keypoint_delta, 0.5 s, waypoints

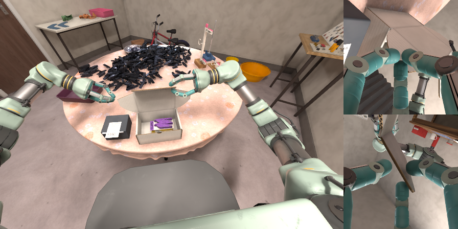R 7 312 437, -97 21 -9, 7 -12 -99, 23, tips 0 -21 147, 15 7 145, -17 12 147. L -290 393 455, 81 57 8, 20 -41 89, 4, tips 0 10 146, 9 -5 147, -9 -5 147. Base. Head -8 48. Camera 577, 0 75 66, 100 0 0

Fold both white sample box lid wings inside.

R557500505500502505500497496t500500500i502503502m500499500 L501500500499501496501498504t500500499i500500500m500500500 B500500500
